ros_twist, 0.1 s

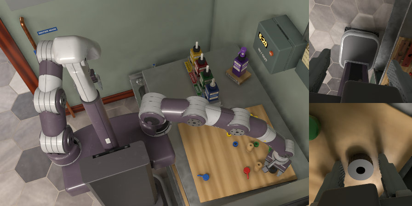R -181 -660 25, 0 0 -100, -87 -50 0, 56. L 410 47 218, 0 0 -100, 0 -100 0, 94. Base. Camera -597 -76 1511, 54 -10 -84, -29 -95 -8

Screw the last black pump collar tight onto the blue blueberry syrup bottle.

right_twist: {linear: {x: 0.005, y: -0.003, z: -0.003}, angular: {x: 0.00, y: 0.00, z: 0.00}}
right_gripper: {position: 0.034}
left_twist: {linear: {x: 0.000, y: 0.000, z: 0.000}, angular: {x: 0.00, y: 0.00, z: 0.00}}
left_gripper: {position: 0.094}
cmd_vel: {linear: {x: 0.000, y: 0.000}, angular: {z: 0.00}}
